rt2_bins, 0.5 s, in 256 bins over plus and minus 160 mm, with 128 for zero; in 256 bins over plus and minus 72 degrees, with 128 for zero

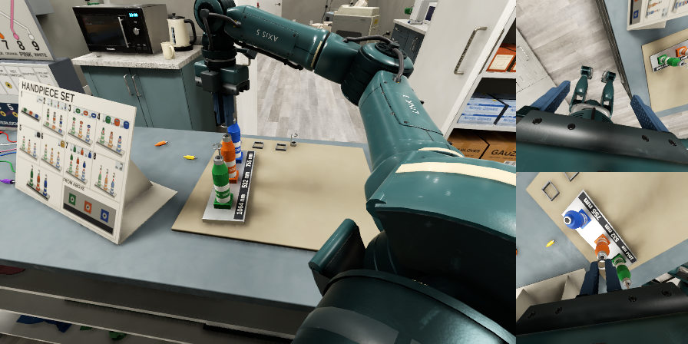R 497 -388 207, 0 0 -100, -98 -18 0, 13. L 353 7 401, 0 0 -100, 0 -100 0, 110. Base. Head -47 38. Camera 88 -63 454, 54 -58 -62, -73 -68 0

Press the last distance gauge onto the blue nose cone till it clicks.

0 122 114 136 128 128 123 225 128 128 128 128 128 128 0 128 128 128 128 128
